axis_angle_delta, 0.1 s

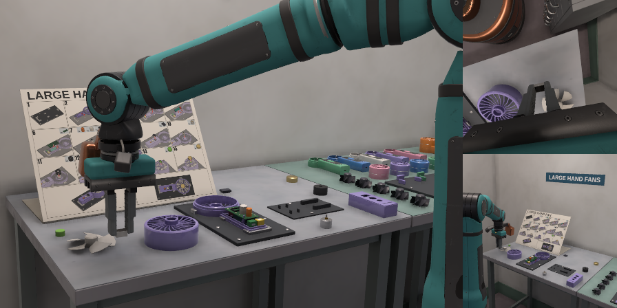R 349 477 60, 0 1 -100, -33 94 1, 19. Camera -557 429 373, 97 -15 -20, -15 -99 2

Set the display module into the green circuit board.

position: 4.4 -6.3 1.6; rotation: -0.36 -0.09 0.93 1.0; gripper: 1.0
